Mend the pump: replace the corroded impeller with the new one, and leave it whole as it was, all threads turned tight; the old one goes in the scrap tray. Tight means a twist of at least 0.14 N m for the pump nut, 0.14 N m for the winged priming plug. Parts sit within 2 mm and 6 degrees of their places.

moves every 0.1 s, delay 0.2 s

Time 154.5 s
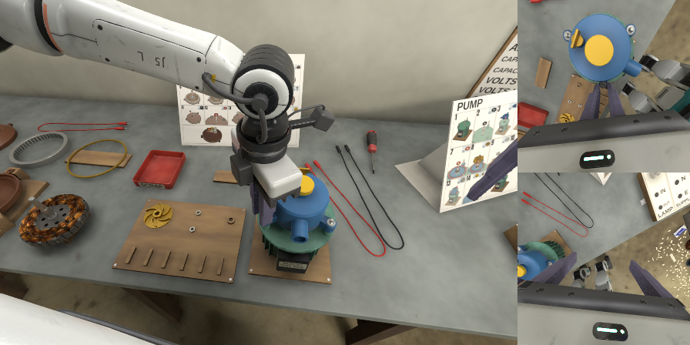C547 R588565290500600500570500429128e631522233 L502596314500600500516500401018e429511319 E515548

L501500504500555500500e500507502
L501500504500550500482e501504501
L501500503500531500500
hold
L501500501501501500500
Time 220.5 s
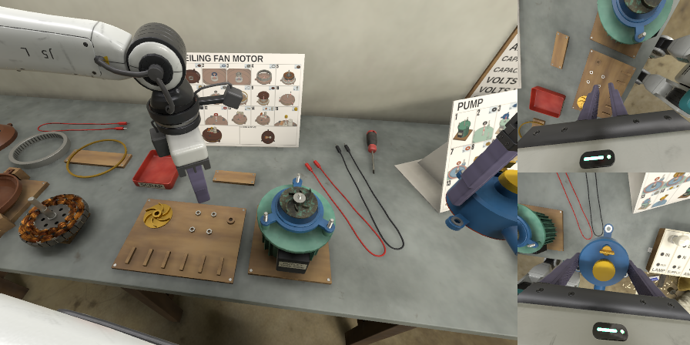C547 R594576307500600500599500488108e628525242 L477587326500600500539500408036e402510308 E515548

L555485494
L557494494
L557498494e556493510
L556502494e555496506
L552505495
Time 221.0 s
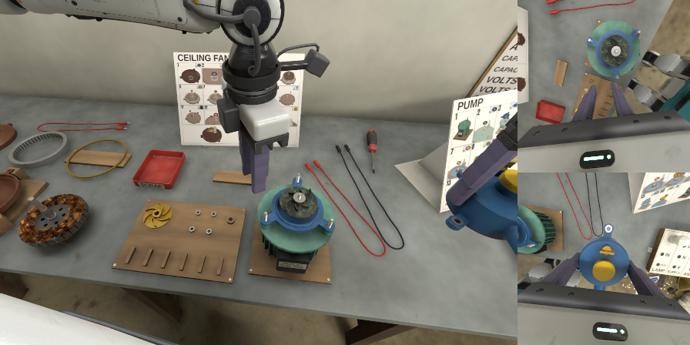C547 R594576307500600500599500488108e628525242 L505581322499600500539500408036e431503316 E515548

L534514497
L515521499
L503518500
L500512500
L499508500
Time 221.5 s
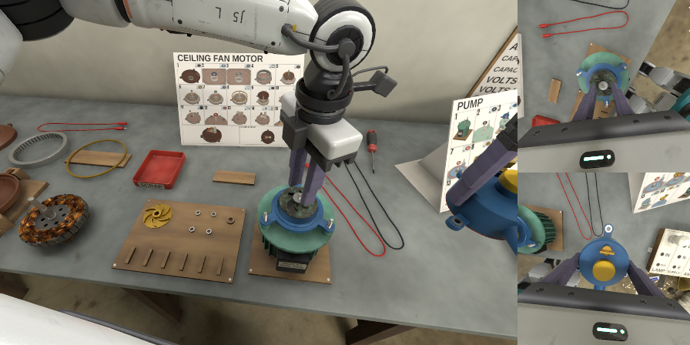C547 R594576307500600500599500488108e628525242 L521589321500600500539500408036e447506317 E515548

L499507500
L499505500
L499502500500500500464
hold
L500499499
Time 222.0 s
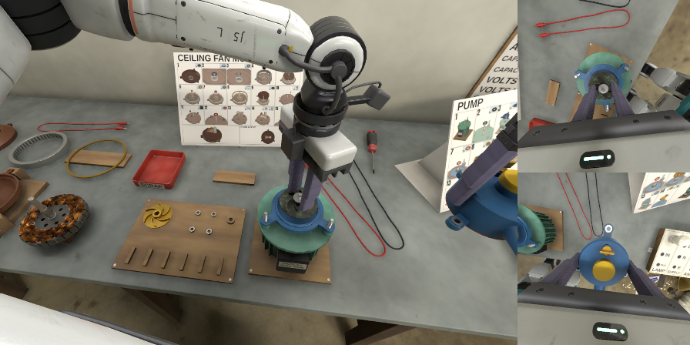C547 R594576307500600500599500488108e628526242 L521592321500600500539500408036e447508318 E515548

hold
hold
hold
hold
hold
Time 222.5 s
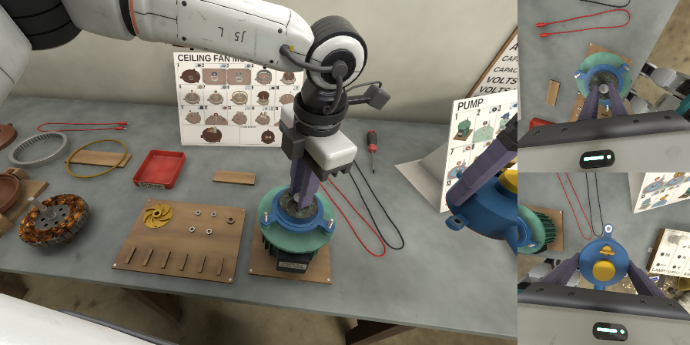C547 R594576307500600500599500488108e628526242 L521592321500600500539500408023e447508318 E515548

L499494499
L499487499
L499482499
L496480500
L477482500500496500500
L457487500500491500500
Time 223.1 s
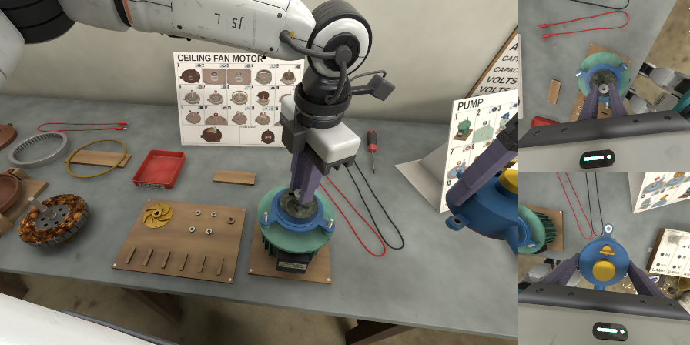C547 R594576307500600500599500488108e628526242 L520586321500600500539500408023e446505317 E515548

L443493500500489500500e446492492
L437498500500488501500e442496488
L437500500499487501500e441502485
L436500500499487501500e441507481
L435501500500488501500e442509475
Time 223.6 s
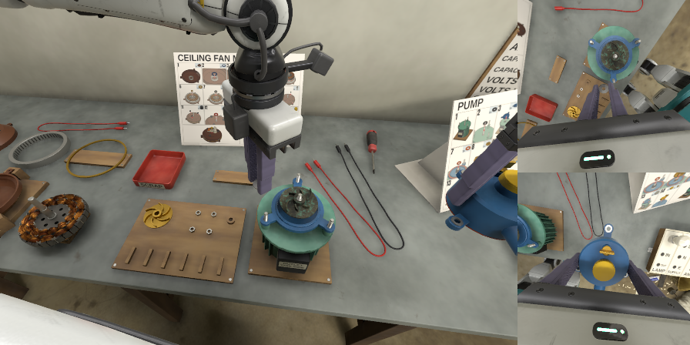C547 R594576307500600500599500488108e628525242 L494581321501600501555500416023e416502312 E515548

L436503499500488501500
L438510499499486501500
L441520500499485501500
L449534500500489501500
L460546500500494502500
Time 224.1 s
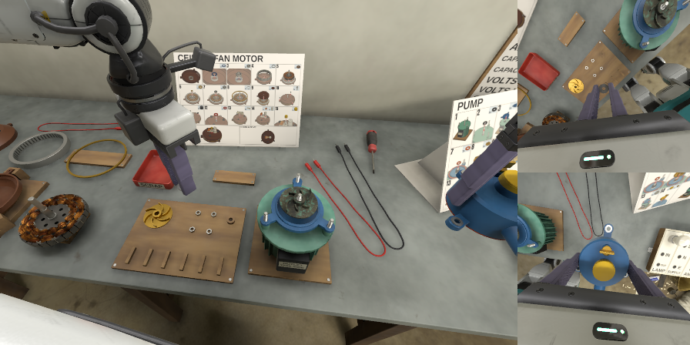C547 R594576307500600500599500488108e628526242 L460585322501600500574499433023e385513296 E515548

L476555500
L489560500
L495562500501500500500
L498560500e504523509
L500550500
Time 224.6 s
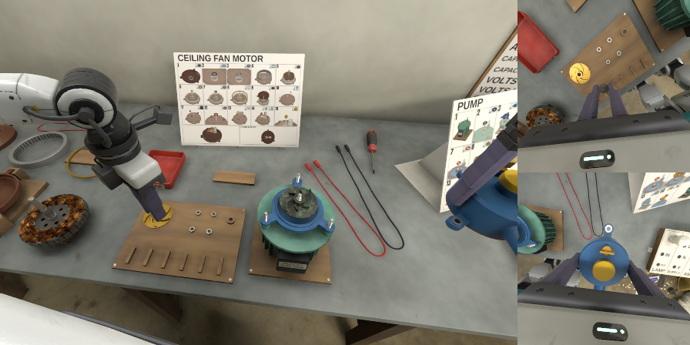C547 R594576307500600500599500488108e628526242 L445613322499600499579500439023e379527293 E515548

L500539500
L500526500
L500516499
L500508500
L500502500500500499513
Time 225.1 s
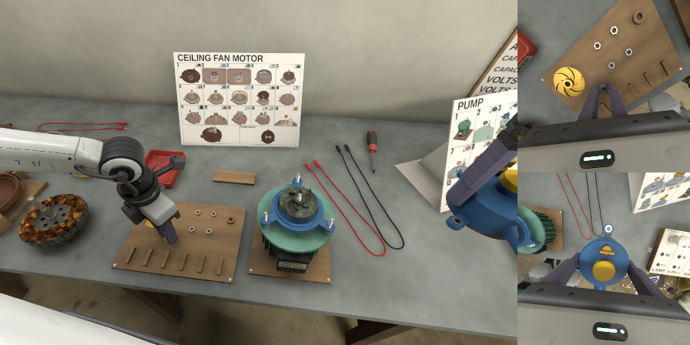C547 R594576307500600500599500488108e628525242 L445636322500600500580500439023e383534297 E515548

hold
hold
hold
hold
hold
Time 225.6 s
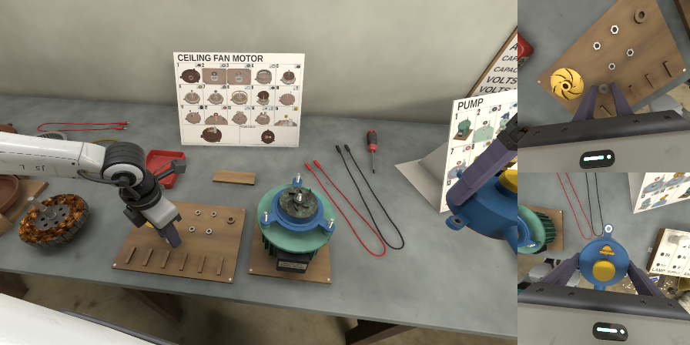C547 R594576307500600500599500488108e628525242 L445636322500600500579500439035e382534297 E515548

hold
hold
L499501500
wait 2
L499489500500499500500
L499475500500498500500
L500460499500496500500
L500450499500494500500
L500444500500493500500
L501442500500493500500
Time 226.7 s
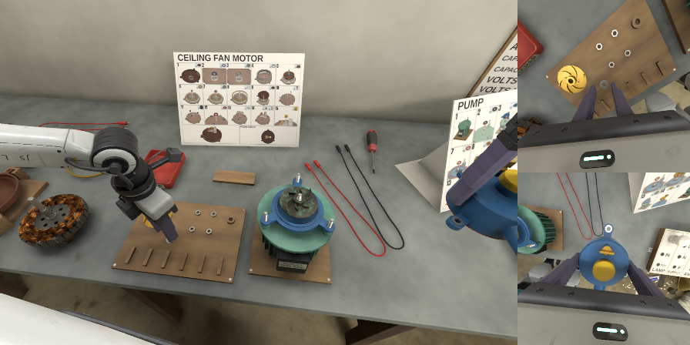C547 R594576307500600500599500488108e628525242 L445620322500600500583500444036e379530292 E515548

L506442499500493501500
L514445499499491501540
L528452499499490500540e520474520
L541461500499491500540e530470528
L550473500500492500540e541472533
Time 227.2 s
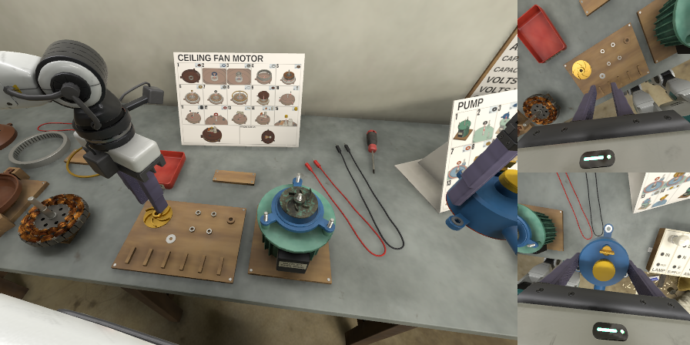C547 R594576307500600500599500488108e628525242 L452590322500600500591500458042e381521294 E515548

L555485499500492500530e547476533
L557493499500492500500
L558498499500493499500
L559499499500493499500
L559500499500493499500
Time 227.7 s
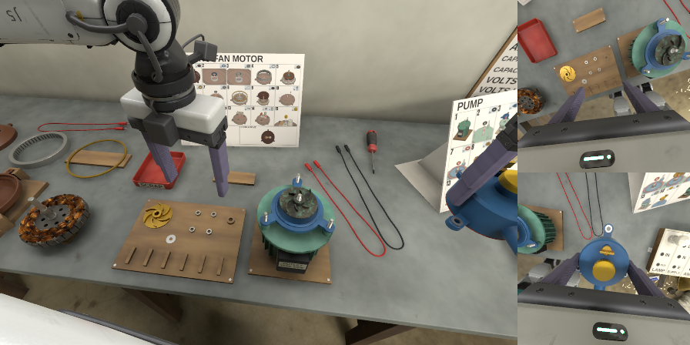C547 R594576307500600500599500488108e628526242 L479582322499600500596501471093e408509311 E515548

L559500499500493499500e556492512
L558501500500493499500
L552507500501494499500
L543514500501495498500
L524521501
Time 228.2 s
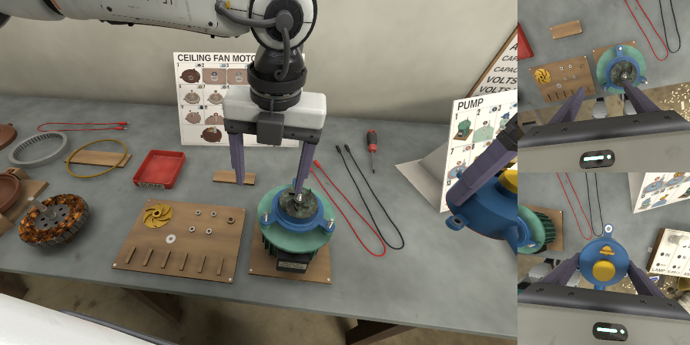C547 R594576307500600500599500488108e628525242 L511582321499600499599501484093e440506318 E515548

L507525501
L500520501
L499513500
L499509500
L499507500
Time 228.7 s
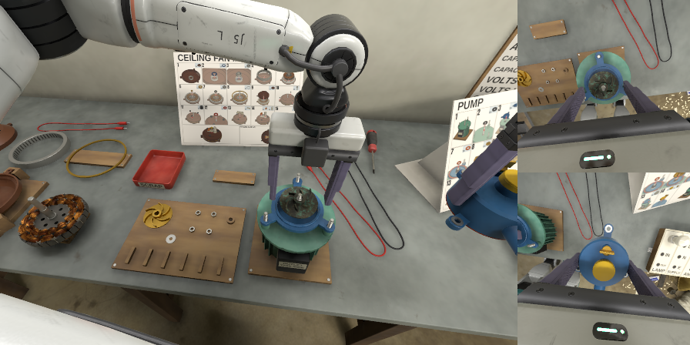C547 R594576307500600500599500488108e628525242 L521593321500600500599500487093e447511319 E515548

L499504500
L499501500500500500460
L499500500500500500460
L500499499500500500460
hold
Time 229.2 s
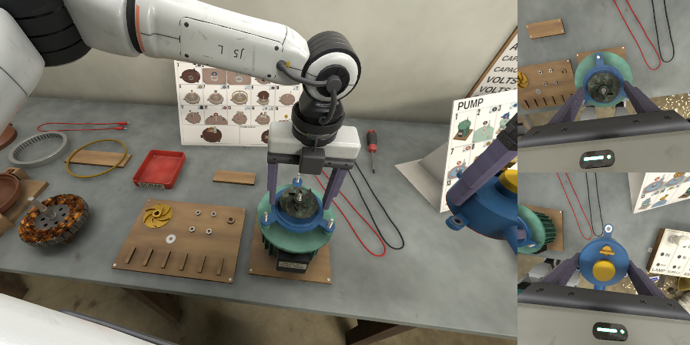C547 R594576307500600500599500488108e628525242 L520596321500600500599500487093e447513320 E515548

L500499500500500500460
L499499500500500500490
L499499500500500500490
L499499499500500500490
hold
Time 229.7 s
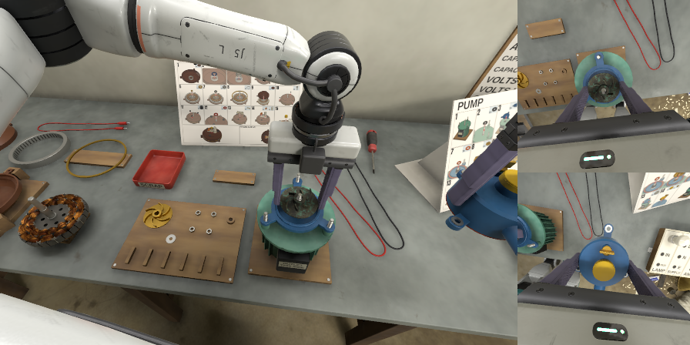C547 R594576307500600500599500488108e628525242 L520596321500600500599500487075e447513320 E515548

hold
L500499500
hold
hold
hold
hold
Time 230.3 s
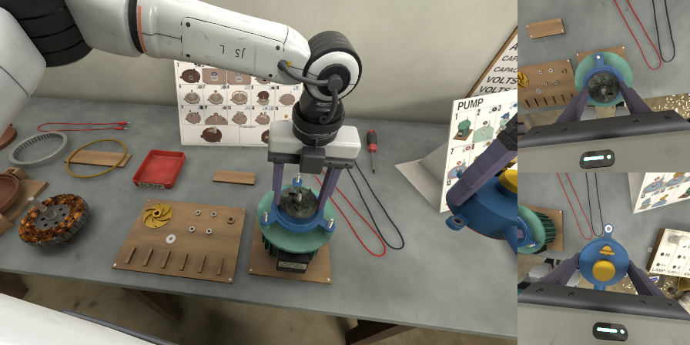C547 R594576307500600500599500488108e628525242 L521596321500600500599500487075e447513320 E515548

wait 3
L500494500
L500488499
L500485499
L499483500
L498476500
L494471499
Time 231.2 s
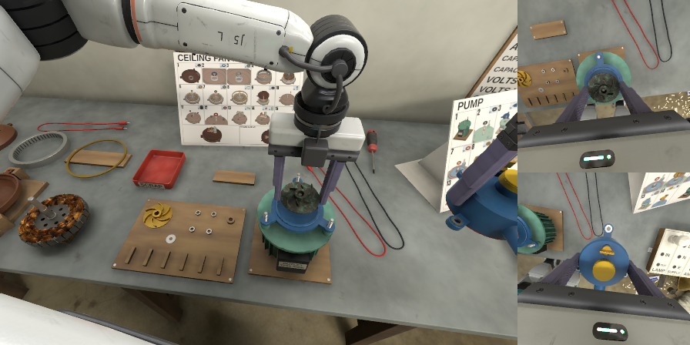C547 R594576307500600500599500488108e628525242 L521590321500600500599500487075e446510319 E515548

L479475496
L463484495
L451493495e453493494
L448498494
L457499494
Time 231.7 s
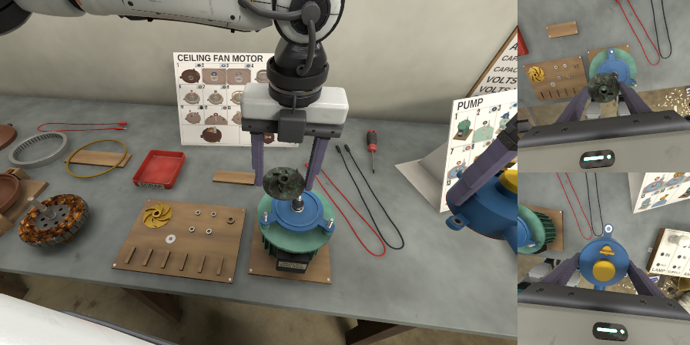C547 R594576307500600500599500488108e628526242 L506579320501600500599499487075e431505316 E515548

L471500496
L485500498500500501500
hold
hold
hold
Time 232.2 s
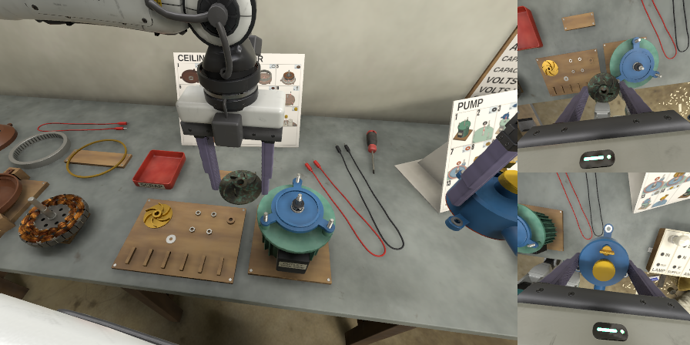C547 R594576307500600500599500488108e628526242 L492580318500600500599500487075e417505314 E515548

L487499498
L472499496
L457499494
L447499493
L441499492
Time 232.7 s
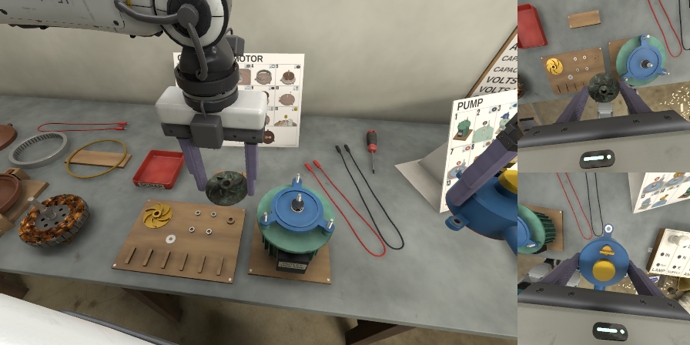C547 R594576307500600500599500488108e628526242 L481579317500600500599500487075e406508310 E515548

L439500492
L439503491e450523458
L440507491e455527454
L443516492e461534453
L447527493
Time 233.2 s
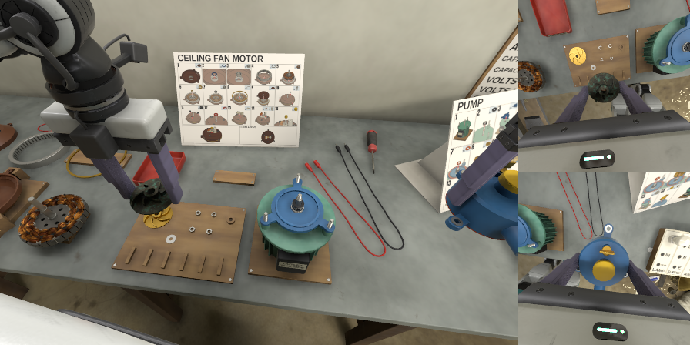C547 R594576307500600500599500488108e628526242 L449581313501600500599499487075e377520288 E515548

L459540494
L471550496
L484557498
L494559499
L498558500
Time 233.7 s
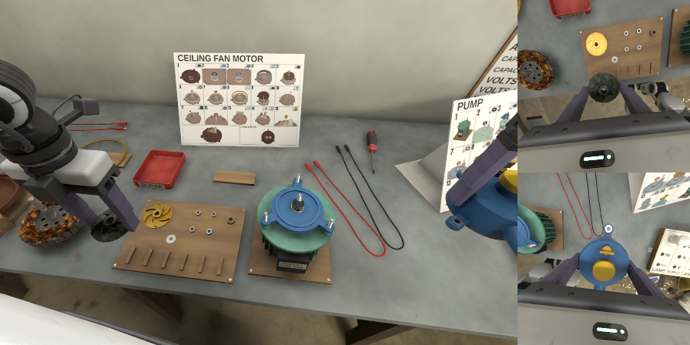C547 R594576307500600500599500488108e628526242 L429605311500600499599500488075e367535269 E515548

L499554500
L500543500
L500531499
L500521499
L500513500
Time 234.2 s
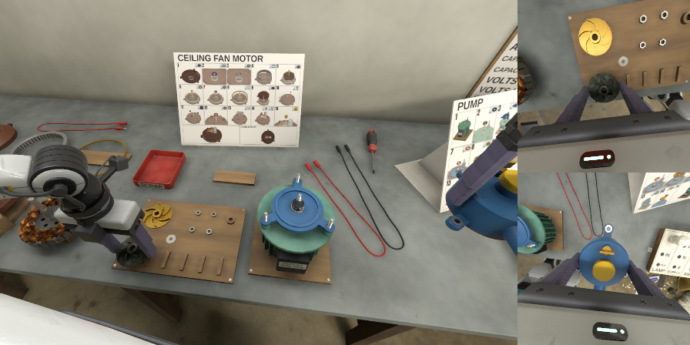C547 R594576307500600500599500488108e628526242 L429632310500600500599500487075e369536275 E515548

L500506500
hold
hold
L501499499
L503499499
L504500499
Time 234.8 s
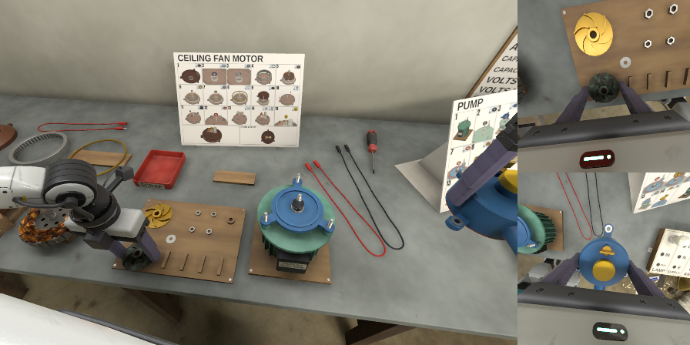C547 R594576307500600500599500488108e628526242 L429635311500600500599500488075e369536277 E515548

L504500499
L503499499
L505499499
hold
L505498499
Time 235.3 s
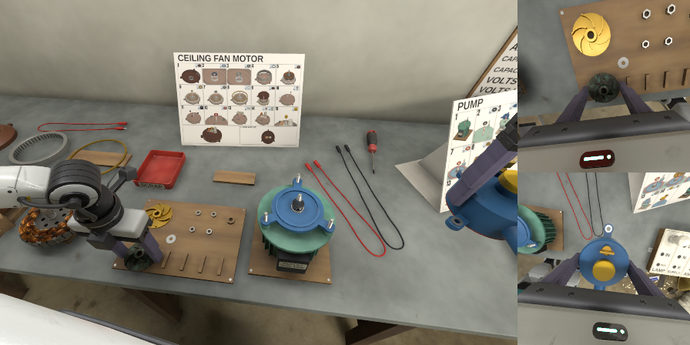C547 R594576307500600500599500488108e628526242 L431635310499600500599501488075e371536279 E515548

L505497499
L504495499
L499492500
L497488500
L497485500
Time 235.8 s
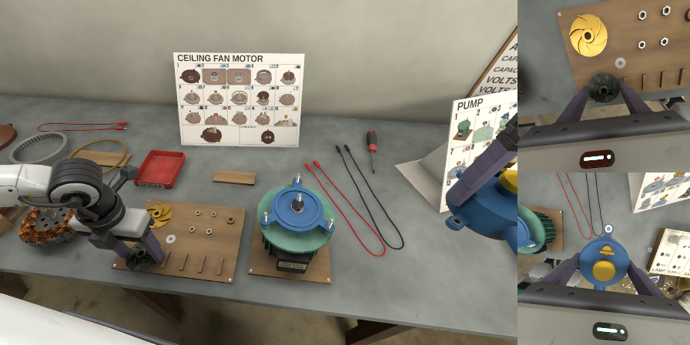C547 R594576307500600500599500488108e628526242 L432633310500600500599500487075e370536278 E515548

L497485500
L498491499
L499497500
L499499500
hold
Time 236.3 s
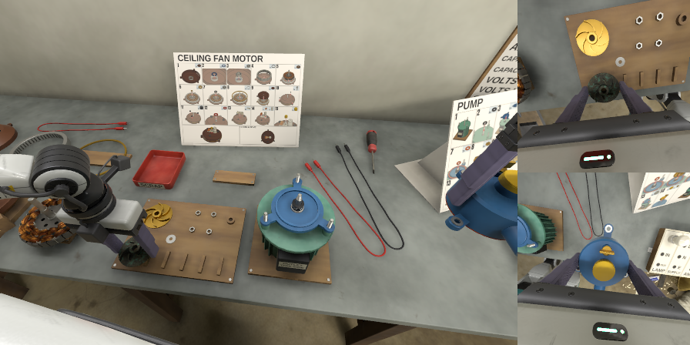C547 R594576307500600500599500488108e628526242 L431627310500600500599500487075e369536275 E515548

L499498501500502500500
L499493509500511500500
L498489519500522500500
L495491535500527500500
L492495548500528500500
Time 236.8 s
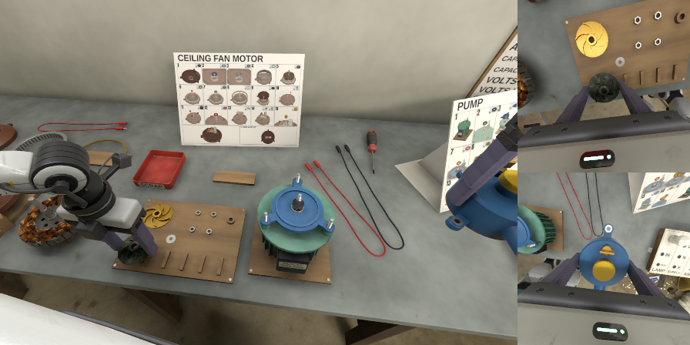C547 R594576307500600500599500488108e628526242 L430625313500600500597500475075e369535276 E515548

L492498555501531500500
L492499556501534500500
L492499557501535500500
L492499558501535500500e523495530
L492499558502535500500e526496531
